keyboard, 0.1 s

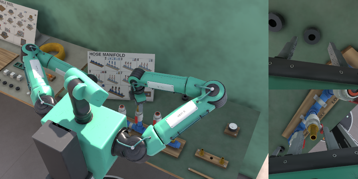R -31 1209 1062, 0 100 0, 32 0 -95, 45. L -305 1393 1231, -1 100 0, 100 1 0, 72. Base. Camera 1443, -3 71 70, 100 5 0

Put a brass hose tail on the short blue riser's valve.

R> d7 r14 s4 z2
